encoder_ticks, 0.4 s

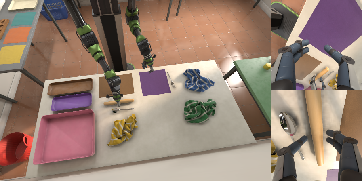R joints -26 29 42 -28 -37 -136, 626 13 28, 0 0 -100, -100 0 0, 50, tips 0 -34 145, 12 34 147, -12 34 147. L joints 7 -18 117 -17 -62 -153, 403 293 132, 0 0 -100, 85 52 0, 40, tips 0 29 146, 12 -28 147, -12 -28 147. Torso joints 765. Base. Camera 1044 117 1057, -44 5 -90, 13 99 -1
1749,2378,2528,1725,1624,501,50,0,-34,145,12,34,147,-12,34,147,2132,1840,3383,1852,1338,306,40,0,29,146,12,-28,147,-12,-28,147,765,0,0,2048

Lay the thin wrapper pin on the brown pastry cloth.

1749,2384,2505,1713,1638,515,50,0,-34,146,12,33,147,-12,33,147,2132,1840,3383,1852,1338,306,40,0,29,146,12,-28,147,-12,-28,147,765,0,0,2048
